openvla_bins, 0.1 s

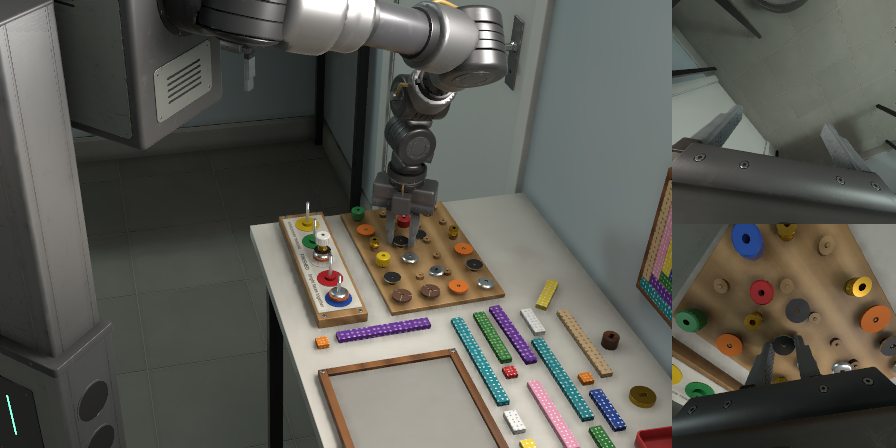R 120 25 1701, -3 82 56, 97 16 -18, 29. L -231 -302 1904, -4 82 57, -88 -30 37, 110. Camera 1010, 3 -82 -57

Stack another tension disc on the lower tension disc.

128 124 125 128 128 128 0 128 128 128 128 128 128 255
